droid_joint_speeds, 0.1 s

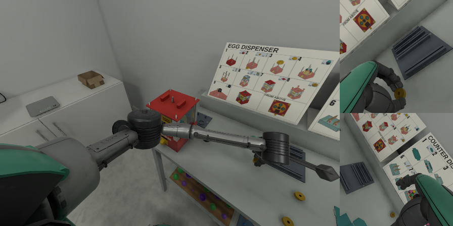R joints 129 94 -101 104 96 -74 -4, 459 -440 1087, -1 1 -100, 96 26 -1, 96, tips 15 -12 123, 24 106 124, 6 106 126, -10 41 66, -22 39 60. L joints 73 5 -86 89 31 -78 72, 479 -150 853, 0 -1 -100, -97 25 -1, 17, tips 16 -29 124, 24 -61 125, 7 -62 125, -10 -41 58, -22 -41 52. Torso joints 248. Base. Head 25 34. Camera 133 37 1309, 68 35 -65, 42 -91 -5

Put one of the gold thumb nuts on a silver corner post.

[-0.01, 0.00, -0.01, 0.00, 0.00, 0.02, 0.00, 0.00, 0.000, 0.000, 0.000, 0.000, 0.000, 0.000, 0.000, 0.000, 0.000, 0.000, 0.000, 0.000, 0.000, 0.000, 0.000, 0.31, 0.03, 0.33, 0.19, 0.35, -0.36, -0.17, 0.98, 0.000, -0.019, -0.010, 0.000, 0.000, 0.000, -0.001, 0.009, 0.000, 0.000, 0.000, 0.000, 0.000, 0.000, 0.000, 0.006, 0.000, 0.000, 0.00, 0.00, 0.00]
